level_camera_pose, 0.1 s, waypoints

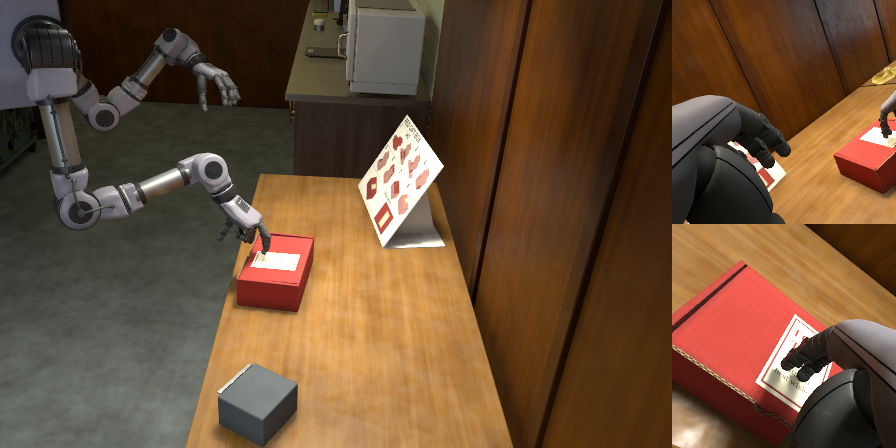R -199 868 1440, -15 99 2, 98 15 -12, 96, tips 15 -13 123, 26 106 124, 5 107 125, -11 40 66, -27 38 59. L -328 645 1864, 20 88 -43, -80 40 44, 78, tips 15 0 125, 25 -93 125, 5 -93 125, -15 -93 122, -38 -93 107. Base. Camera 1763, 2 49 87, 100 -5 0
R450717610485599502598515488096t500500500i500500500m500500500r500500500l500500500 L418661716520588457420540544078t500500500i500500500m500500500r500500500l500500500 B500500500

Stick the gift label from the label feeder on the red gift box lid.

R447720612485599502598515488096 L418661716520588457420540545077m500501500 B500500501
